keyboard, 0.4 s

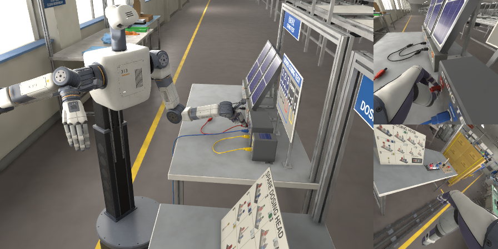R -366 537 945, 0 100 0, 40 0 -92, 96, tips 15 -12 123, 21 106 124, 4 106 125, -13 107 122, -28 104 102. L 345 807 1588, 61 79 -3, -5 0 -100, 0, tips 11 -42 121, 15 -66 126, 7 -45 63, -10 -43 56, -22 -42 51. Base. Camera 863, 0 45 89, 100 0 0

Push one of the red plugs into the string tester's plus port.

L> a12 r3 w11
